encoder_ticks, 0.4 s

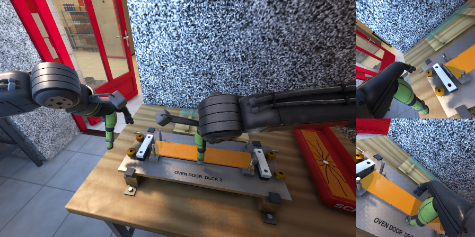R joints 117 19 -98 119 76 -85 101, 408 4 96, 0 1 -100, 100 1 0, 66, tips 15 5 125, 23 87 126, 6 86 126, -10 42 57, -22 41 51. L joints 142 68 -122 130 83 -73 61, 407 258 126, -1 0 -100, -100 1 1, 96, tips 15 13 123, 24 -105 124, 6 -107 125, -10 -40 66, -22 -39 59. Torso joints 295. Base. Camera 107 18 429, 79 15 -60, 18 -98 0
3376,2266,936,3405,2907,1086,3202,66,15,5,125,23,87,126,6,86,126,-10,42,57,-22,41,51,3665,2826,665,3531,2995,1216,2741,96,15,13,123,24,-105,124,6,-107,125,-10,-40,66,-22,-39,59,295,0,0,2048

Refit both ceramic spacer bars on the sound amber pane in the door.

3431,2388,976,3437,2980,1070,3102,96,15,-12,123,23,106,124,6,106,125,-10,41,62,-21,39,59,3663,2825,663,3533,2991,1218,2744,96,15,13,123,24,-105,125,6,-107,125,-10,-40,66,-21,-39,59,297,0,0,2048
